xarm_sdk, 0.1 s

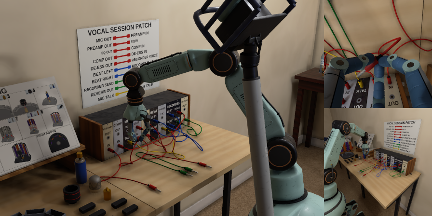R 461 236 147, -1 0 -100, 66 75 -1, 5, tips 0 -15 145, 7 6 144, -5 6 143. Base. Camera -597 1187 782, 65 -68 -33, -72 -69 0
arm.set_servo_cartesian([461.5, 236.4, 147.0, -179.5, -0.1, 138.3])
arm.set_gripper_position(32)
arm.move_thumb(0.0, -15.5, 145.4)
arm.move_index(6.6, 5.7, 143.6)
arm.move_middle(-5.4, 5.8, 143.1)
base.move(0.0, 0.0, 0.0)

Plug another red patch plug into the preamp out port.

arm.set_servo_cartesian([495.6, 244.1, 143.0, -179.5, -0.1, 161.3])
arm.set_gripper_position(119)
arm.move_thumb(1.0, 14.6, 124.5)
arm.move_index(-12.3, -16.2, 123.6)
arm.move_middle(5.7, -17.2, 128.1)
